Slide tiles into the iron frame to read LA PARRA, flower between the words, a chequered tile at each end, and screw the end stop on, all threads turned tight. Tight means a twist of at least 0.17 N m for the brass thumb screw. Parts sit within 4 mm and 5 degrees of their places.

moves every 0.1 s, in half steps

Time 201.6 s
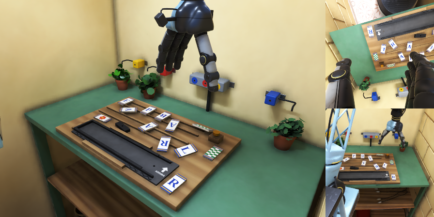C527 R518551400500600500445501584152t500408676i530590678m500590678r470590678e419425384

hold
Ri500503499r500503499
Ri500513494r500513494
Ri500520490r500520490
Ri500527483r500527483
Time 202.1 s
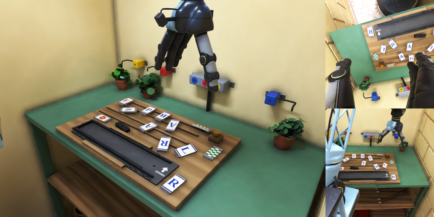C527 R518551400500600500445501584152t500408676i530606671m500590678r470606671e419425384

Ri500521485r500521485
Ri500513490r500513490
Ri500507494r500507494
hold
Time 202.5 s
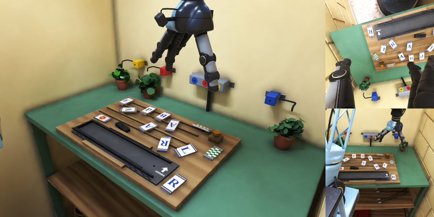C527 R518551400500600500445500584152t500407676i530624658m500590678r470624658e419425384

hold
Rt500504500m500497500
R502500502t500507500i500502498m500493500r500502498
R507500503500498500500t500510500m500490500
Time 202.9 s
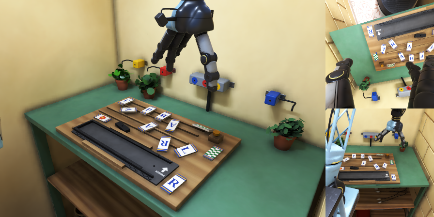C527 R518551400501600500445501584148t500413676i530622660m500584679r470622660e419425384

R513500504500496500500t500510499m500490499
R517500505500494500500t500509499m500490499
R520500506500494500500t500508500m500490500
R520500508500494500500t500507500m500490500
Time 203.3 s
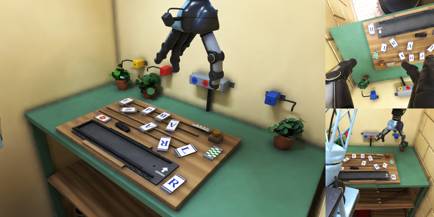C527 R522550402500600500442500581123t500424676i530622660m500571678r470622660e422426384

R522500508500494500500t500506500m500490500
R522502508500494500500t500507500m500489500
R524502508500494500500t500507500m500489500
R522508506500494500500t500508499m500489500
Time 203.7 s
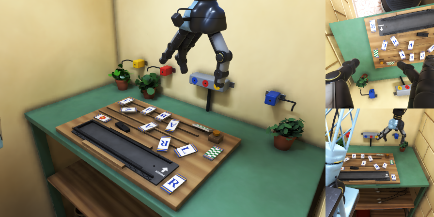C527 R526551403500600500438500579102t500432676i530622660m500557678r470622660e426428385

R522516508500494500500t500509499m500489500
R522530508500492500500t500509500m500489498
R522544508500492500500t500509500m500489492
R522558508502494498500t500509500m500489487
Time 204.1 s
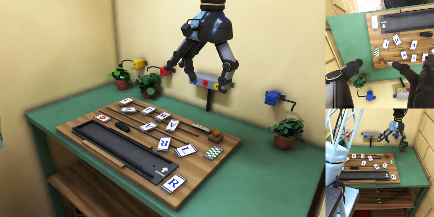C527 R531558405500600499434500575077t500442676i530622660m500542673r470622660e432432386

R522570508502494498500t500509500m500490485
R522586508500494498500t500509499m500490490
R522602508500494500500t500510494m500496496
R522614508500494500500t500511489m500497499
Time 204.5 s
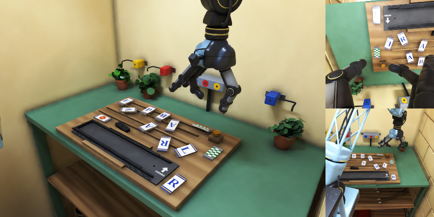C527 R536576406500600500431500573055t500454673i530622660m500532661r470622660e443439388

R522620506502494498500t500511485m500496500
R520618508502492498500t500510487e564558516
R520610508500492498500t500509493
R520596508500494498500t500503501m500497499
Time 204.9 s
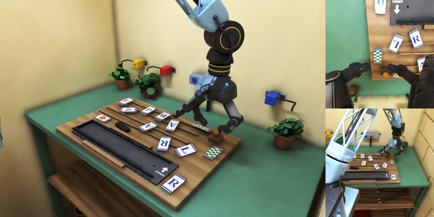C527 R540600408500600499427500569038t500467658i530622660m500528660r470622660e456451390

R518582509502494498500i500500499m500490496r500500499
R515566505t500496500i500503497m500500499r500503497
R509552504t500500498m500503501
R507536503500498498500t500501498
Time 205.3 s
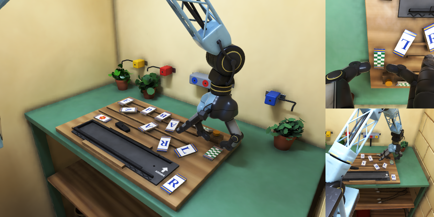C527 R543613409500600500426500567038t500466659i530620661m500527659r470620661e465460391

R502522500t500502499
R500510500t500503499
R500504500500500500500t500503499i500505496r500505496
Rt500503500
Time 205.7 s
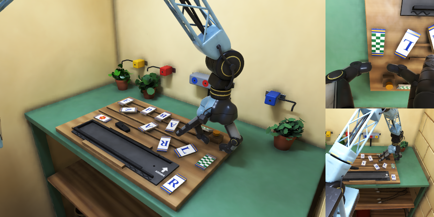C527 R543615409500600500425500567036t500468658i530623659m500528660r470623659e466462392

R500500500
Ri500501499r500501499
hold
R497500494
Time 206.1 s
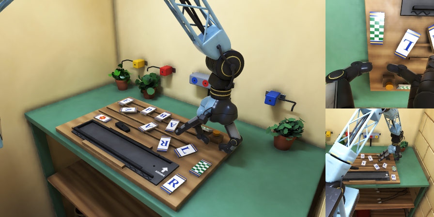C527 R543615409500600500425500567035t500470658i530625657m500528660r470625657e466462392

R491500485502500500500
R479502467506500499500
R466504450507500497500
R457504437509500496500
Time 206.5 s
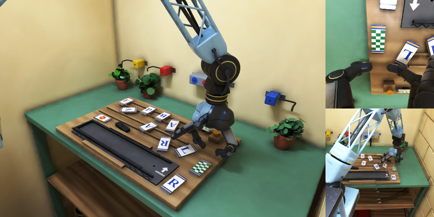C527 R538616402502600503425499567035t500470658i530625657m500528660r470625657e465459386

R455504435509500496500
R463504444510500498500e487480443
R472504463e490488461
R486502482e496494478
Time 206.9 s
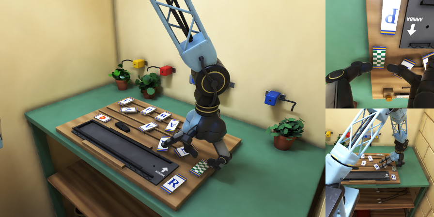C527 R531616392503600509425497566035t500470658i530625657m500528660r470625657e462455375

R497500493502500500500e498498490
Re500498498
R498500500500500500500
hold
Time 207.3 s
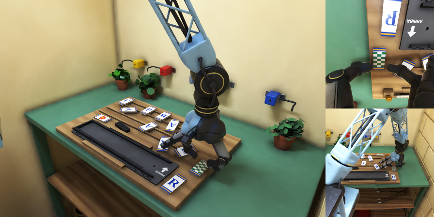C527 R531616392504600509425497566035t500470658i530625657m500528660r470625657e462455374

hold
R500504498
R498512498
R498520498498500500500
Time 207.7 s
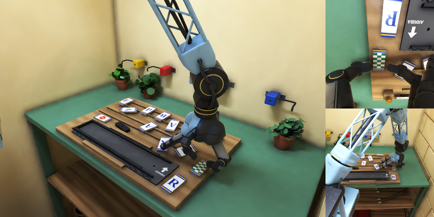C527 R531618392504600509425497566035t500470658i530625657m500528660r470625657e462455374

R500522500
R500520500m500499500
R500514500t500502499i500497503m500496499r500497503
R500508500t500502500i500500499m500499500r500500499
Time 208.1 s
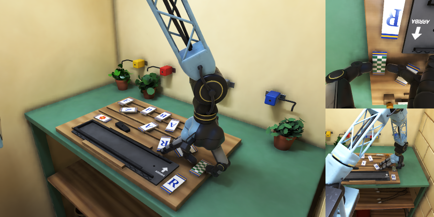C527 R531622392503600508425497566032t500470658i530624658m500526660r470624658e464458375

Rt500502499i500499500m500498499r500499500
Rt500503499i500497502m500496499r500497502
Rt500502500i500504497m500498500r500504497
Rt500504501m500496501
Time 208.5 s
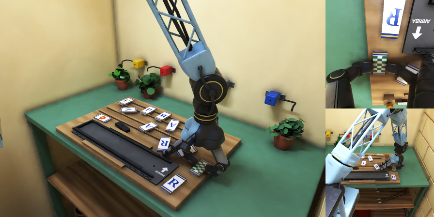C527 R531622392503600508425497566028t500473658i530619662m500524659r470619662e464458375

Rt500499500m500501501
Rt500501499i500503497m500498499r500503498
Ri500497502m500496498r500497502
Rt500503499i500494505m500495498r500493506
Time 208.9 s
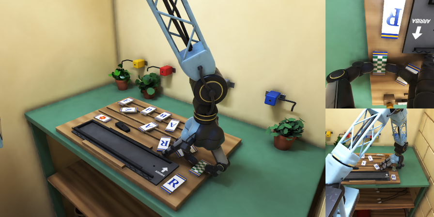C527 R531622392504600508425497566027t500473658i530617663m500523660r470620661e464458375

Ri500494504r500492506
Ri500497502r500492506
Ri500498502r500493505
Rr500492505
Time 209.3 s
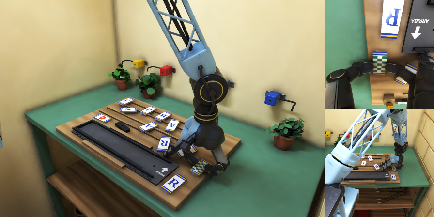C527 R531621392503600509425496566027t500473658i530612668m500523660r470614665e464458374

R500498498m500496499r500492505
R500494500i500501499
R500488500r500493504
R500484500t500502499i500500499
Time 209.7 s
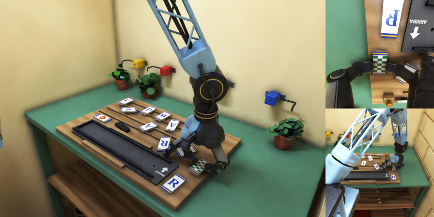C527 R531620392503600509425497566027t500473658i530612667m500523660r470607670e464457374

R498482498i500499500r500498501
R490480500500500500500i500497502r500501499
R467478500502500502500i500497502r500502499
R443476499503498504500
